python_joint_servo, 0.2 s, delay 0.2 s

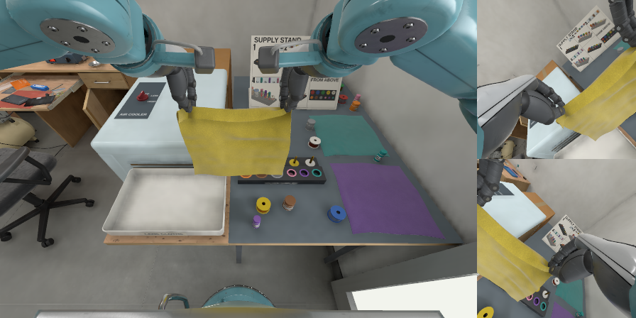R joints 98 30 -62 126 61 -113 82, 444 -96 318, 12 0 -99, 99 0 12, 0, tips 16 46 122, 23 54 125, 4 53 124. L joints 110 35 -75 127 68 -102 86, 445 101 318, 12 0 -99, -99 0 -12, 0, tips 18 -44 122, 23 -55 126, 4 -49 123. Torso joints 309. Base. Head 0 50. Camera 144 0 520, 64 0 -77, 0 -100 0
right.servo_j([1.712, 0.515, -1.082, 2.208, 1.066, -1.970, 1.424])
right.gripper.move(0.000)
right.move_thumb(0.016, 0.046, 0.122)
right.move_index(0.023, 0.054, 0.125)
right.move_middle(0.004, 0.053, 0.124)
left.servo_j([1.923, 0.603, -1.307, 2.214, 1.183, -1.778, 1.509])
left.gripper.move(0.000)
left.move_thumb(0.018, -0.044, 0.122)
left.move_index(0.023, -0.055, 0.126)
left.move_middle(0.004, -0.049, 0.123)
torso.move(0.309)
base.move(0.000, 0.000, 0.000)
head.move(0.002, 0.879)

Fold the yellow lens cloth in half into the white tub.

right.servo_j([1.711, 0.519, -1.081, 2.208, 1.065, -1.968, 1.421])
right.move_thumb(0.018, 0.063, 0.114)
right.move_index(0.020, 0.039, 0.118)
right.move_middle(0.004, 0.047, 0.121)
left.servo_j([1.923, 0.598, -1.308, 2.210, 1.181, -1.778, 1.509])
left.move_thumb(0.018, -0.062, 0.114)
left.move_index(0.020, -0.038, 0.117)
left.move_middle(0.005, -0.045, 0.121)
base.move(-0.055, 0.102, 0.002)
head.move(0.000, 0.879)
